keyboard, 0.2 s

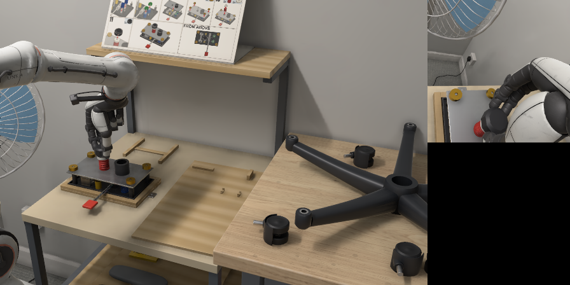R -312 660 1319, 0 100 0, -48 0 88, 38, tips 22 37 176, 34 96 178, 8 96 178, -14 57 87, -30 57 78. Base. Camera 785, 0 44 90, 100 -1 0

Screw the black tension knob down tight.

> a1 f1 e14 x15 ring 0 1 -3 little -1 1 -3
